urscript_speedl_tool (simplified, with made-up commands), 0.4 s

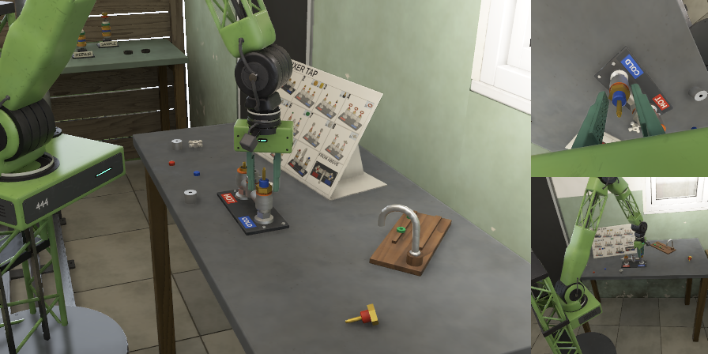R -2 540 1175, 0 100 0, -99 0 10, 38. Base. Camera 616, 0 40 92, 100 0 0

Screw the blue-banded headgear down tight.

speedl(in_tool([0.000, 0.000, 0.000, 0.00, 0.00, -1.53]), a=5)
rq_move(161)
set_base([0.000, 0.000, 0.000])
